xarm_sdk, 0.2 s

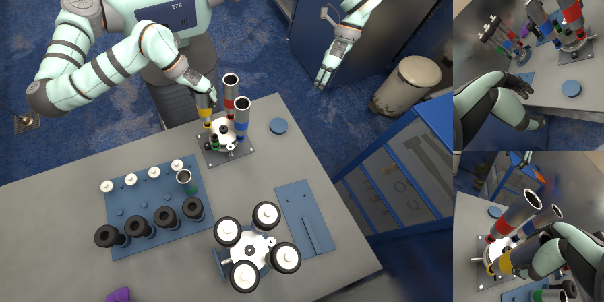R 456 12 1009, 0 0 -100, 71 71 0, 34, tips 13 15 104, 20 61 105, 5 62 105. L 502 358 1002, 0 0 -100, -71 71 0, 43, tips 13 -11 104, 20 -67 105, 5 -67 105. Base. Camera 878 -62 1578, -40 13 -91, 35 94 -2
right.set_servo_cartesian([455.9, 11.6, 1008.7, 180.0, -0.2, 135.0])
right.set_gripper_position(358)
right.move_thumb(12.6, 15.0, 104.3)
right.move_index(19.7, 61.3, 105.4)
right.move_middle(5.1, 61.7, 105.1)
left.set_servo_cartesian([502.1, 358.0, 1002.3, -179.8, -0.1, -135.2])
left.set_gripper_position(458)
left.move_thumb(13.0, -11.2, 104.1)
left.move_index(20.4, -67.4, 105.2)
left.move_middle(5.3, -67.2, 105.2)
base.move(0.0, 0.0, 0.0)

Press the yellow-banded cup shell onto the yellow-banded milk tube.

right.set_servo_cartesian([455.8, 12.0, 997.4, 180.1, -0.2, 135.0])
right.set_gripper_position(200)
right.move_thumb(14.5, 41.9, 96.4)
right.move_index(18.0, 46.8, 101.5)
right.move_middle(4.8, 47.1, 100.1)
left.set_servo_cartesian([501.6, 358.1, 1002.6, -179.8, -0.1, -135.1])
left.set_gripper_position(459)
left.move_thumb(13.4, -11.2, 104.1)
left.move_index(20.4, -67.5, 105.1)
left.move_middle(5.2, -66.9, 105.2)
base.move(-0.2, 0.0, 0.0)
